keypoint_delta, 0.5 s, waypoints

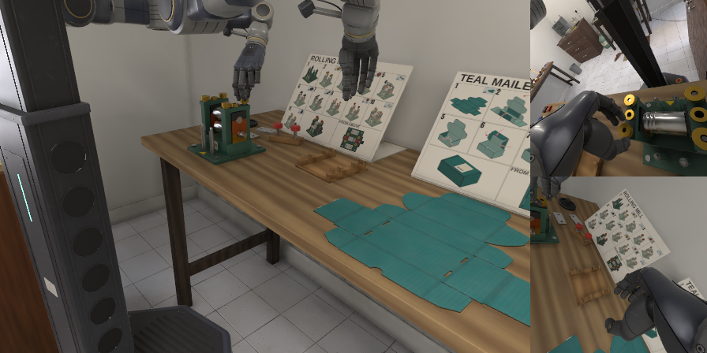R 184 165 832, 0 100 0, 27 0 96, 44, tips 15 17 124, 22 76 126, 4 76 126, -13 76 121, -27 78 109. L -59 226 1091, 0 100 1, 32 -1 95, 27, tips 15 -25 124, 24 -68 126, 6 -67 126, -10 -43 56, -22 -42 51. Base. Camera 411, 0 41 91, 100 0 0

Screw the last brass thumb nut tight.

R500500501499500500499500500t500500500i500501500m500500500l500500500 L499499501451501493550501505t500501500i499498500m500497500r500502508l501503507 B500500500
